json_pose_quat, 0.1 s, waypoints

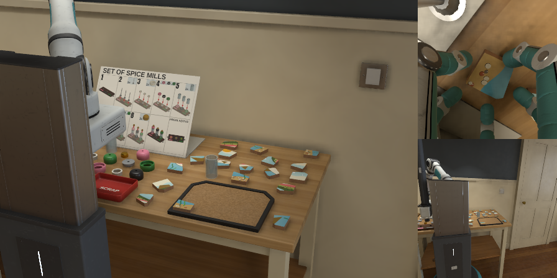R 485 313 35, 0 0 -100, 97 -22 0, 64, tips 0 -40 147, 38 -12 146, 24 33 146, -23 32 147, -38 -12 146. Base. Camera -1044 -850 781, 85 34 -40, 37 -93 -1
{"arm": {"position": [0.485, 0.313, 0.035], "rotation": [0.002, 0.782, 0.624, 0.000], "gripper": 0.064, "thumb": [0.000, -0.040, 0.147], "index": [0.038, -0.012, 0.146], "middle": [0.024, 0.033, 0.146], "ring": [-0.023, 0.032, 0.147], "little": [-0.038, -0.012, 0.146]}, "base": [0.000, 0.000, 0.000]}

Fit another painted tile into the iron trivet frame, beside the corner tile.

{"arm": {"position": [0.484, 0.313, 0.017], "rotation": [0.001, 0.778, 0.628, 0.001], "gripper": 0.053, "thumb": [0.000, -0.033, 0.147], "index": [0.033, -0.011, 0.146], "middle": [0.020, 0.029, 0.146], "ring": [-0.020, 0.027, 0.147], "little": [-0.032, -0.010, 0.146]}, "base": [0.001, 0.000, 0.001]}
